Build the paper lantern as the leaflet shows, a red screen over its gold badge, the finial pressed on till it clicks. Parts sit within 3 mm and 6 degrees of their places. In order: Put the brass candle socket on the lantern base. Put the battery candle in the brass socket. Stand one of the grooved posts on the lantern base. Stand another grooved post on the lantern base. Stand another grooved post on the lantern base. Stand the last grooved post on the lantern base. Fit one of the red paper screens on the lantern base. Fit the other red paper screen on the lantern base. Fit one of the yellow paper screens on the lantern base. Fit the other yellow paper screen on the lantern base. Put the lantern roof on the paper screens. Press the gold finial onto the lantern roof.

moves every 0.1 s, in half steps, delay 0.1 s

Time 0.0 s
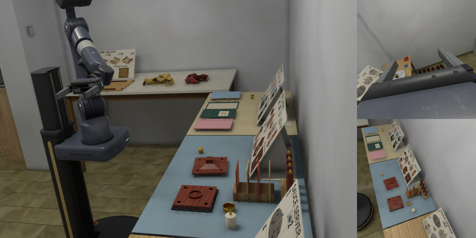C520 R398580554467507406406505533110e381532672

hold
B503499500
B511498500
B522495500
B533493500
B543491500
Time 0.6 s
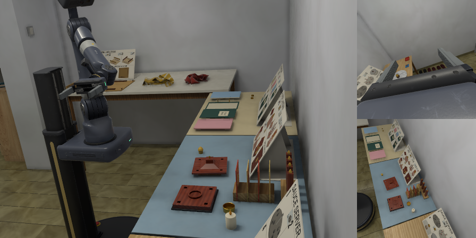C520 R403580551467507406406505533110e385532670

B551489500
B556487501
B561486501
B564486500
B564486500
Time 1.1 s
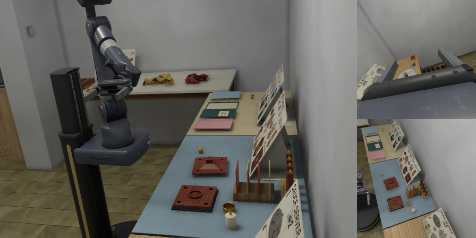C520 R427580537468507406406505533110e410532655

B562487500
B558488500
B552489500
B546490501
B538491501
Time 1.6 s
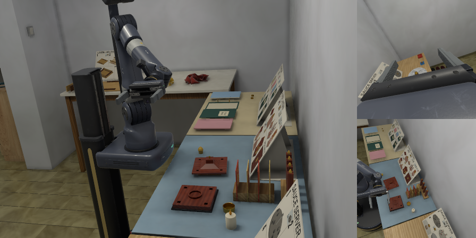C520 R459580519467508406406505533110e439532639

B527494500
B516496500
hold
hold
hold
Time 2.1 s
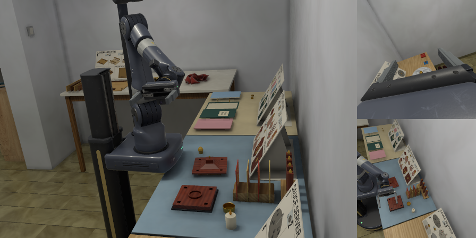C520 R468580513468508406406505533110e451532632

hold
hold
hold
hold
E502509
E506529
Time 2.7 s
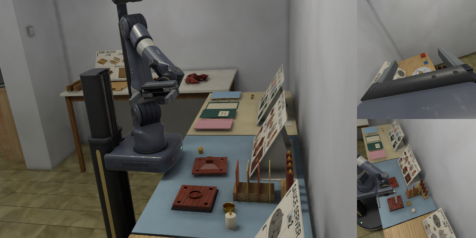C520 R468580514468507406406505533110e450532632

E510549
E510554
E507539
hold
hold
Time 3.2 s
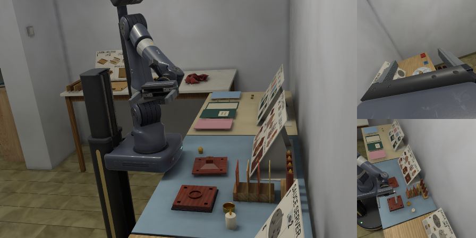C520 R468580514468507406406505533110e450532632

hold
hold
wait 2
R507510500504496499460
R516522501512492499460
R524538503517486500460
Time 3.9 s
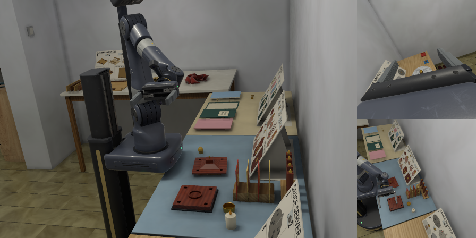C520 R469581514470510405405504531103e450532632

R531550506523480501465
R536558507527478501500
R536560507526476499500
R537562508526474499500
R538562510526476499500
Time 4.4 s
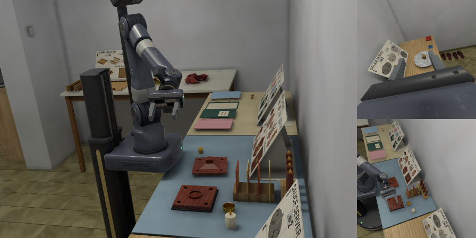C520 R478596515488531406401499512064e450532633

R541562510524474500500
R541564510523472501500
R541564513523472501500
R542566515521472502500
R542566515519472504500
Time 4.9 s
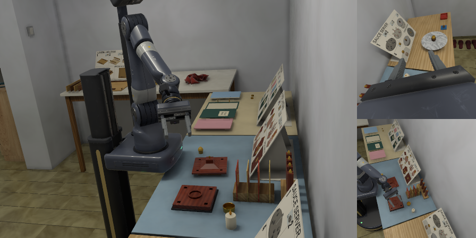C520 R489613519510552415401498487064e452532629

R542566515519470504500
R542568515518468505500
R542570515516468506500
R541572518513468505500
R541574520513468505500
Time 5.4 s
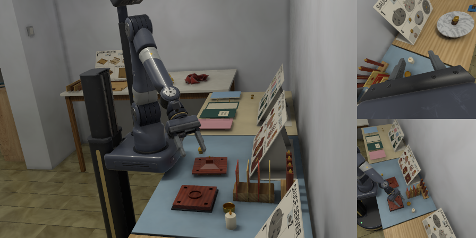C520 R501632523530565431409498459064e457533618

R541574520511468505500
R541576520511466505500
R542578522509466506500
R542580522507466507500
R541582525506466505500
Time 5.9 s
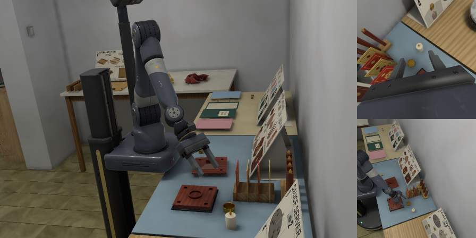C520 R512653529545574450426500432064e465538601

R540582526506468505500
R536576524505470507500
R531564520503474505500
R523548516501482502500
R514528510500490500500
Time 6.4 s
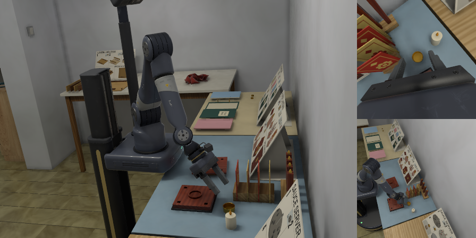C520 R522672534552578466446500416064e476548583

hold
R501502502
hold
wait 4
R497498499
hold
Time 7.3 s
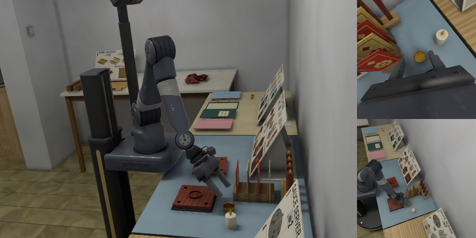C520 R524676535554578469450500413064e478551580

R498498501
hold
hold
R510508493500498500500
R518520488
R520536486
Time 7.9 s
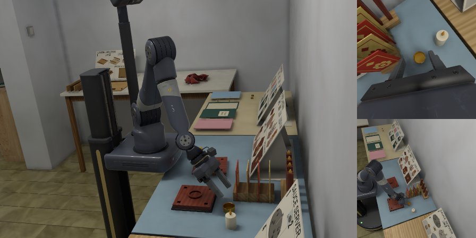C520 R525677534554578469451500413064e478551580

R515548490
R508546494
R502536499
R500526500
R500520500
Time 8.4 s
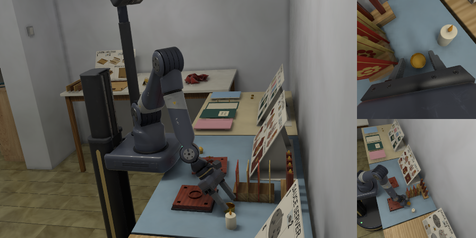C520 R528688532554578469451500413064e484560571

R498512501
hold
hold
hold
R500498500500500500460
R500498500500500500460
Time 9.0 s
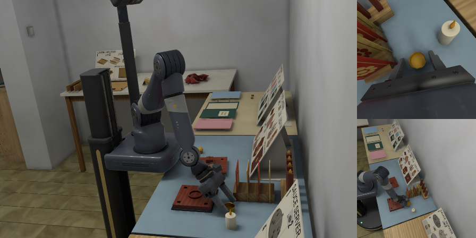C520 R528690532554578469451500413064e485563570

R498500501500500500460
R498500501500500500460
R498500501500500500460
R498500501500500500490
R498500501500500500490
R501500502500500500490
hold
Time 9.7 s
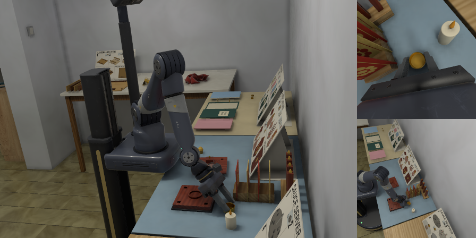C520 R528690532554578469451500413043e485563569

hold
R498500501
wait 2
R494480499500498500500
R489460502499494498500
R479440519497484495500
R467432537495472493500
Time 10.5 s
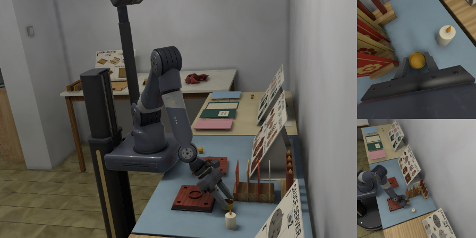C520 R527686533555578470453500412043e483560572

R450448551497466495500
R438476558500464500500
R429500559502464503500
R427514556503464505500
R432518549503466505500
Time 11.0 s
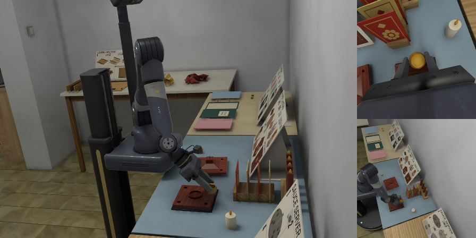C520 R511677547563577489484499401043e468551577

R444516541502472506500
R458512531501480504500
R474506518501486502500
R488502508
R497500502
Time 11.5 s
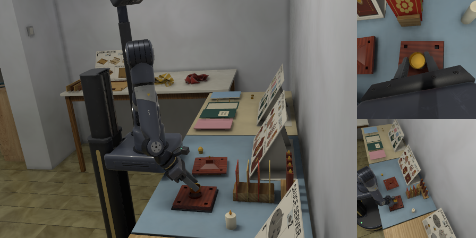C520 R499679556562578503505501400043e460551574

hold
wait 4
R500502500
R500504500
R499504498
R499504498
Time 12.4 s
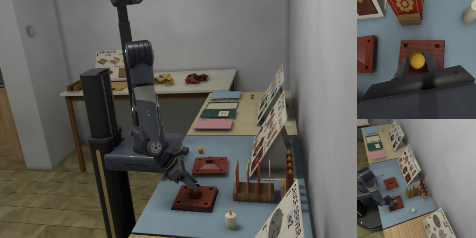C520 R499680556562578503504501400043e460552573

R500506500
R500510500
R500510500
R500510500
R501510502
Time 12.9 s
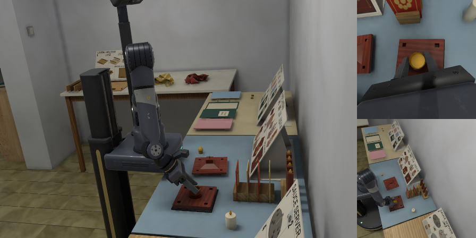C520 R499682555562578503504501400043e460554571

R501510502
R498510501
R498510501
R500500500
hold
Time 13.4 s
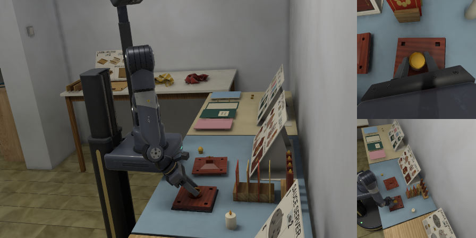C520 R499684555562578503505500400043e460556568

hold
hold
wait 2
R498500501500500500513
hold
hold
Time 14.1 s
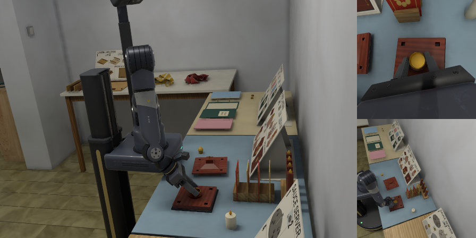C520 R499685555562578503504501400048e460556569

hold
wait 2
R502482499
R505466494500502500500
R519466468500508500500
R533474438499514498500
